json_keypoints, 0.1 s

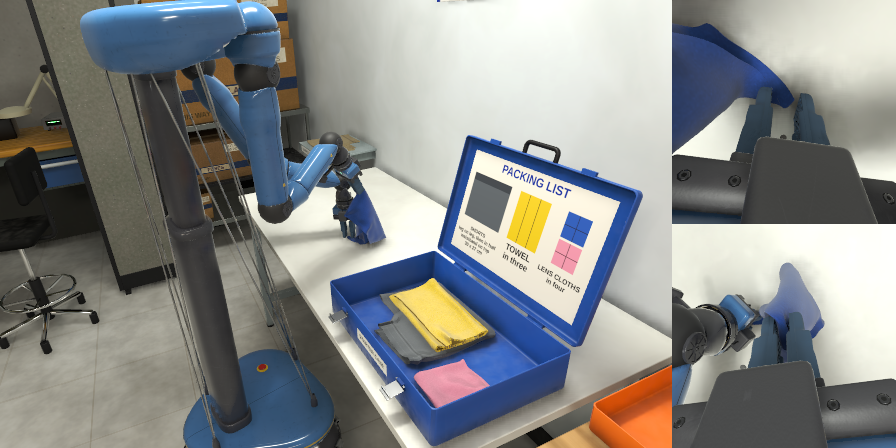R 468 -88 246, 50 6 -87, -2 -100 -8, 11. L 492 25 13, 4 -4 -100, -57 82 -6, 23. Base. Camera -447 -1327 850, 49 76 -43, 82 -57 -7
{"right": {"points": [408.1, -95.3, 349.4, 468.1, -72.6, 246.8, 467.4, -103.2, 244.3]}, "left": {"points": [487.8, 30.3, 133.0, 480.1, 42.4, 12.0, 504.6, 7.4, 14.5]}, "base": [0.0, 0.0, 0.000]}

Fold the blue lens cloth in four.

{"right": {"points": [409.3, -96.4, 349.2, 469.2, -75.9, 246.4, 468.7, -101.8, 244.2]}, "left": {"points": [487.6, 29.1, 128.5, 482.4, 35.9, 7.3, 504.3, 5.4, 10.5]}, "base": [0.1, 0.0, 0.000]}
